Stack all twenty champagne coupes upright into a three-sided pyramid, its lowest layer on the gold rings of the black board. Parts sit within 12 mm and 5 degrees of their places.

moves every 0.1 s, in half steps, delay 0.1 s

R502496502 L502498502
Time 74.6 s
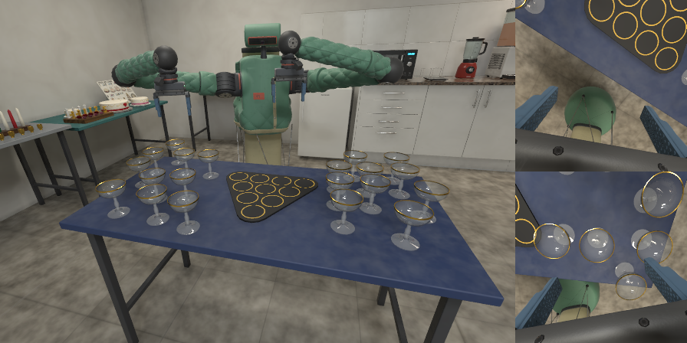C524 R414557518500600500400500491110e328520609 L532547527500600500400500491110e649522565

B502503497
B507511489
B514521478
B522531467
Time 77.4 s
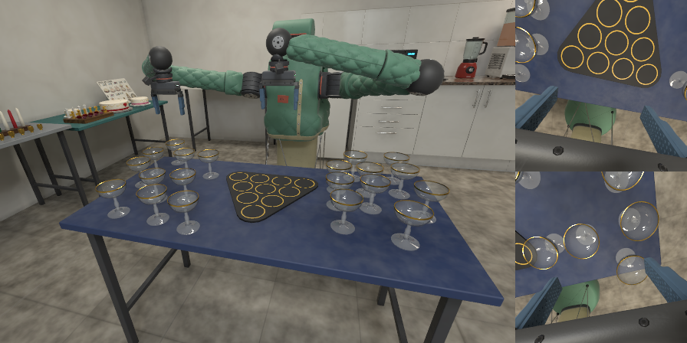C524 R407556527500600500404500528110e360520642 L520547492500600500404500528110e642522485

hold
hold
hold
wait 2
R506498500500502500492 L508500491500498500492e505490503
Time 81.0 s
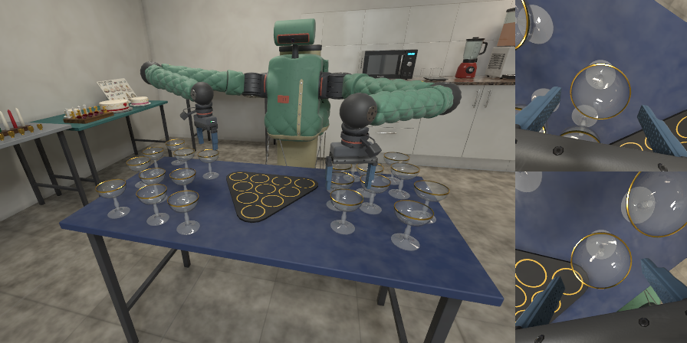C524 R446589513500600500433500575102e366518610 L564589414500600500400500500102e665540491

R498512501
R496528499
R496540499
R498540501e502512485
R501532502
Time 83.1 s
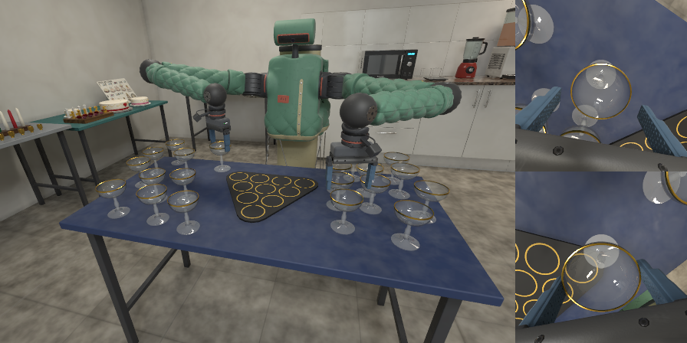C524 R462590509500600500433500575092e372515595 L564590414500600500400500500102e665540491

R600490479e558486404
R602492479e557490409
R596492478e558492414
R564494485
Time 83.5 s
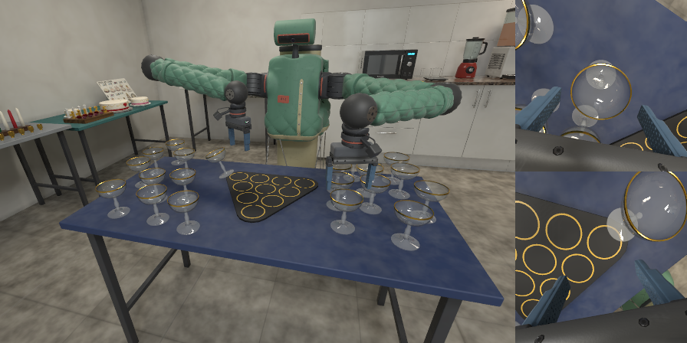C524 R483588504500600501433499575087e383510577 L564590414500600500400500501102e665540491

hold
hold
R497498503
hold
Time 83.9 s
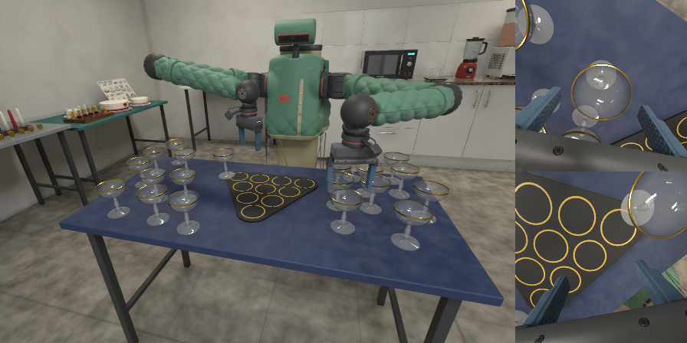C524 R491588502500600500433500575087e388509570 L564590414500600500400500500102e665540491

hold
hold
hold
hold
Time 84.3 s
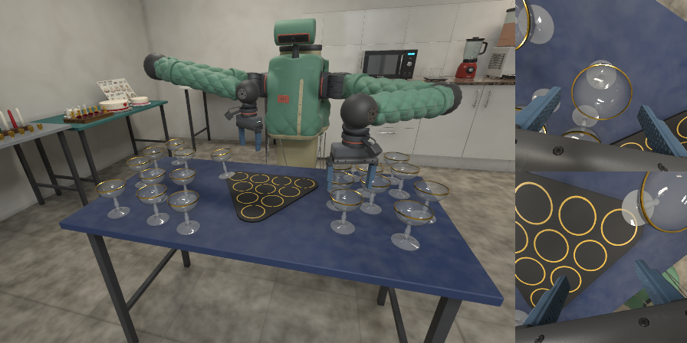C524 R491588501500600500433500575087e388509570 L564590414500600500400500500102e666540491

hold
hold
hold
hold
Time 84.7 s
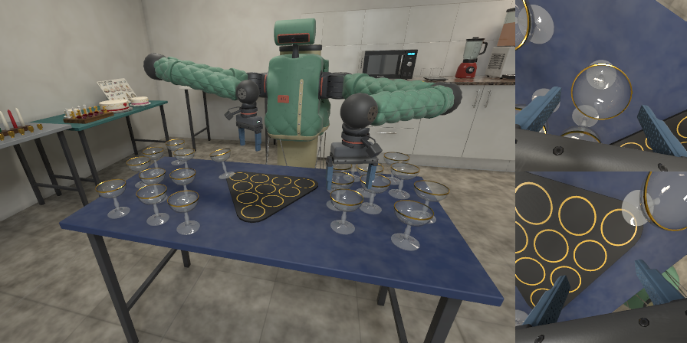C524 R491588501500600500433500575087e388509570 L564590414500600500400500500102e666540491

R493492504499500498515
R485486506497500497500
R466484512496500493500
R447488519495500491500
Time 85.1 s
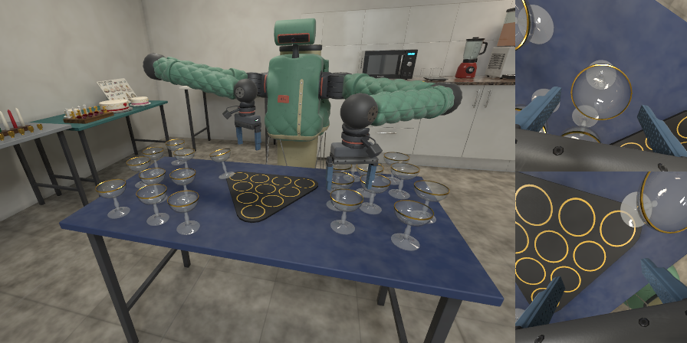C524 R489586502501600499433502574102e386509572 L564590414500600500400500501102e665540491

R428492523495500489500
R416496526494500487500e444532587
R410502528494500487500e444534595 L501498502
R410506528494500487500e452536593
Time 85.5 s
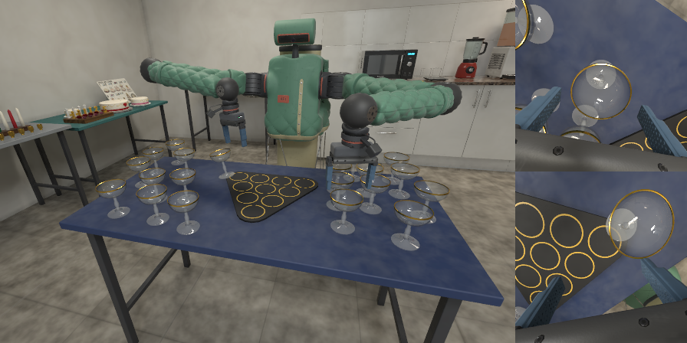C524 R474585507510599496434510574102e375514588 L564590414500600500400500501102e665540491

R424510524497500488500
R439512520497500490500
R458510514496500493500
R476504509496500495500
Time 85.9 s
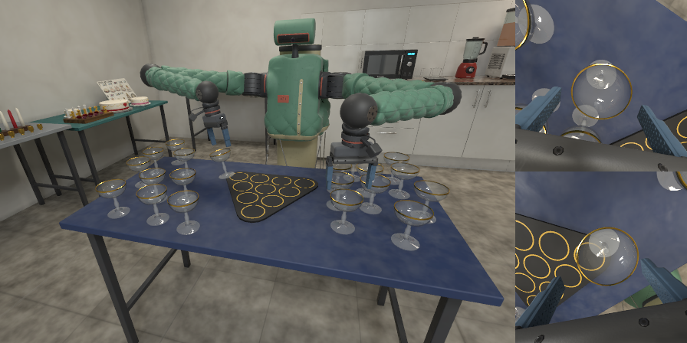C524 R459588511518598493435517574102e366521607 L564590414500600500400500500102e666540491

R489500505
hold
hold
hold
R506510500
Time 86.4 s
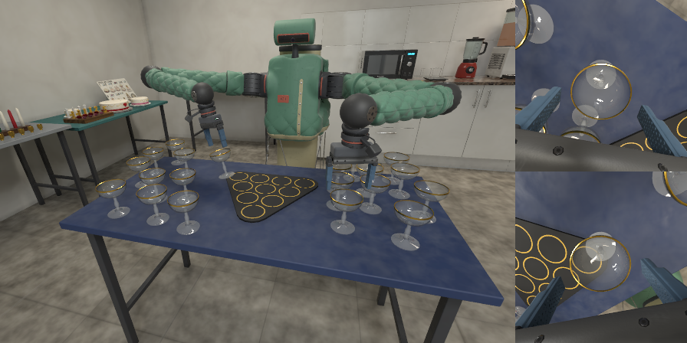C524 R457589512520598491435519574102e364523612 L564590414500600500400500500102e665540491

R510526497
R512538497
R510538497
R508530500e505510480
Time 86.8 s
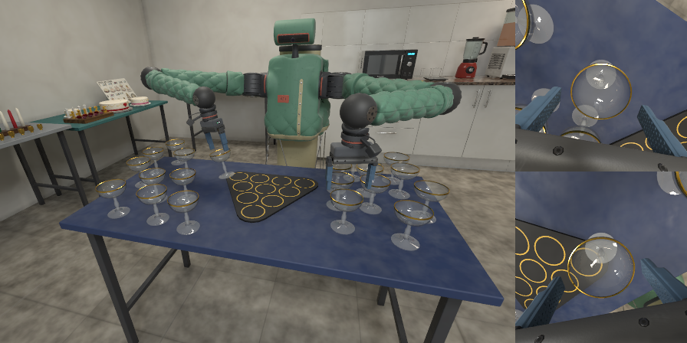C524 R458594511519598492435519574102e364525610 L564590414500600500400500500102e665540491

R506520500e505504482
R504510501
R502504501500500500485
R502500501
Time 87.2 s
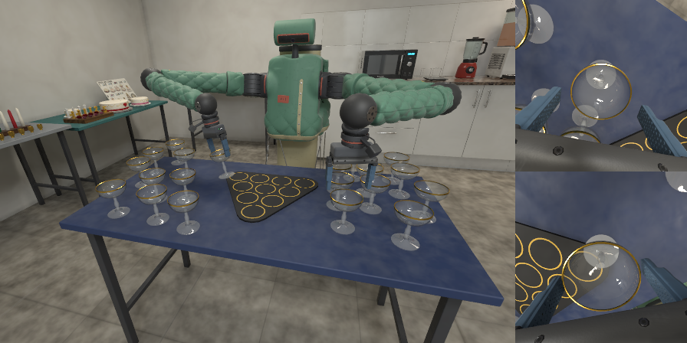C524 R459599511519598492435519574102e365526608 L564590414500600500400500500102e665540491

R502500501
hold
R501498502
R501490502500500500496
R504480501
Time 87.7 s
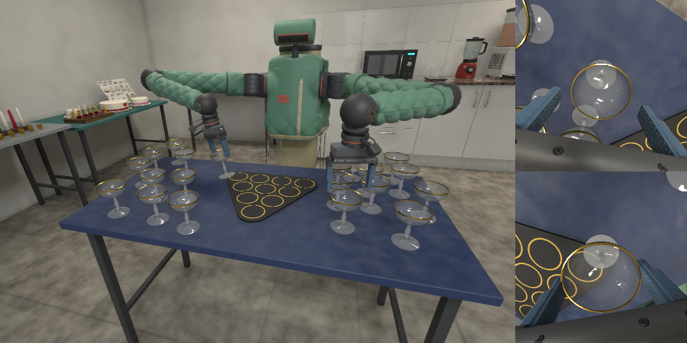C524 R459599511519598492435519574091e365526608 L564590414500600500400500500102e665540491

R518466497
R535460492
R560460485501500502500
R579466479502500506500e539468412
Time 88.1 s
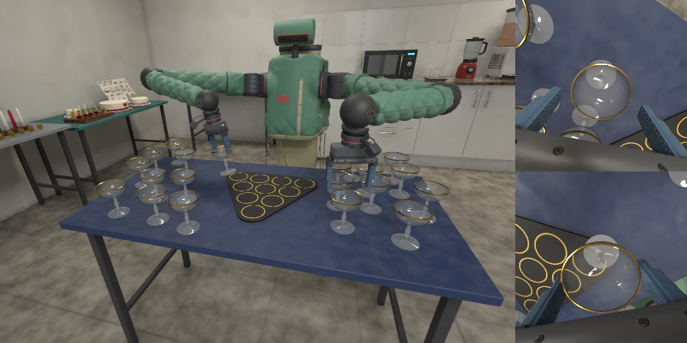C524 R462594510519598492435519574091e366524606 L564590414500600500400500500102e666540491

R591474478503500510500e552462393
R597480476505500511500e561462387
R593484477506500513500e569466386
R591486478506500515500e577470386
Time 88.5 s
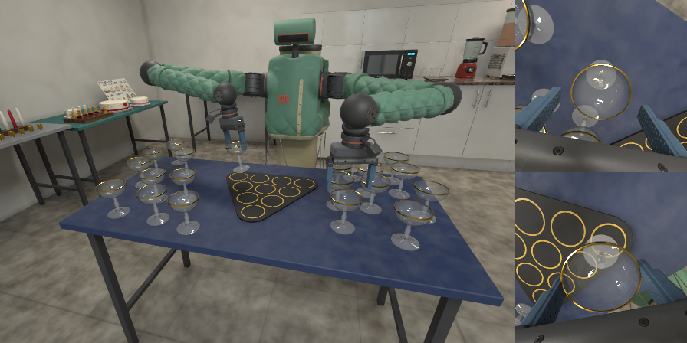C524 R480589505514599494434513574091e375516587 L564590414500600500400500500102e665540491

R582488480504500515500e576474397
R568492484504500513500e567480416
R547494490505500509500e551488439
R526496497504500505500
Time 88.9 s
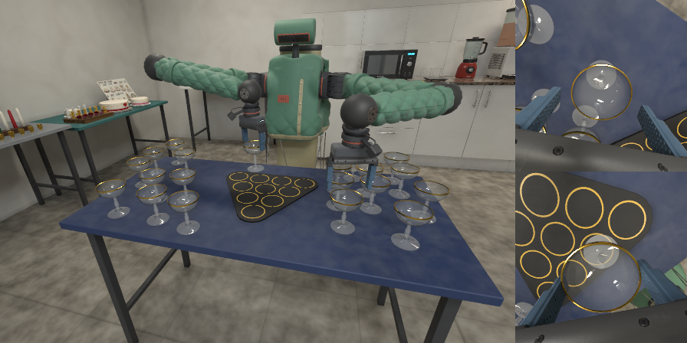C524 R497588500503600498433503575091e390509567 L564590414500600500400500501102e666540491

R510496499
hold
hold
hold
